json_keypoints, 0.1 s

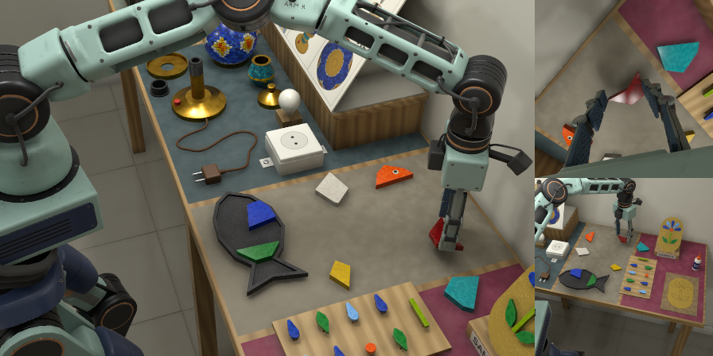R 591 -357 50, 1 0 -100, -65 -76 -1, 63. Camera -96 -925 959, 37 62 -69, 86 -52 0
{"arm": {"points": [590.2, -356.3, 170.3, 618.3, -325.0, 50.5, 564.7, -388.1, 50.1]}}

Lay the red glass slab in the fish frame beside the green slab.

{"arm": {"points": [569.2, -350.5, 184.3, 596.4, -325.6, 64.4, 542.7, -375.1, 64.2]}}
